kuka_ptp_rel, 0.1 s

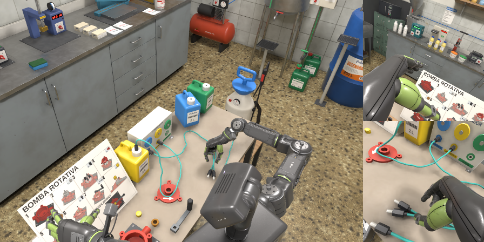R joints 66 78 -72 92 119 -63 -24, 430 -353 54, -28 28 -92, 81 58 -6, 17, tips 15 25 124, 15 69 125, 7 43 72, -9 39 63, -22 39 57. L joints 30 87 37 144 75 -101 117, 335 339 406, 79 -33 -52, -48 -86 -18, 96, tips 15 12 123, 21 -106 124, 4 -106 125, -13 -107 122, -28 -104 102. Torso joints 351. Base. Camera -193 432 1180, 55 -50 -66, -64 -76 4

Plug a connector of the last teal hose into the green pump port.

R: PTP_REL {A1 0.27, A2 -0.33, A3 0.09, A4 -0.25, A5 -0.30, A6 -1.11, A7 -0.40}
R: SET_little({little_x -0.2, little_y 0.3, little_z 1.2})
